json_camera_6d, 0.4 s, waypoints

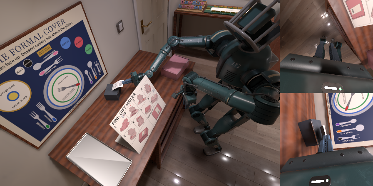R -126 -81 1206, -95 30 10, -28 -63 -73, 0. L 267 69 892, 11 64 76, -18 -74 65, 20. Base. Camera 978, -11 -64 -76
{"right": {"position": [-0.126, -0.081, 1.206], "rotation": [0.154, 0.716, -0.681, -0.276, -0.631, -0.725], "gripper": 0.000}, "left": {"position": [0.267, 0.069, 0.892], "rotation": [-0.977, 0.210, -0.035, -0.181, -0.735, 0.653], "gripper": 0.020}, "base": [0.000, 0.000, 0.000]}

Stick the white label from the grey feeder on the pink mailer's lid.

{"right": {"position": [-0.083, -0.168, 1.197], "rotation": [0.146, 0.717, -0.681, -0.278, -0.631, -0.724], "gripper": 0.000}, "left": {"position": [0.267, 0.069, 0.892], "rotation": [-0.977, 0.210, -0.035, -0.181, -0.735, 0.654], "gripper": 0.020}, "base": [0.000, 0.000, -0.001]}
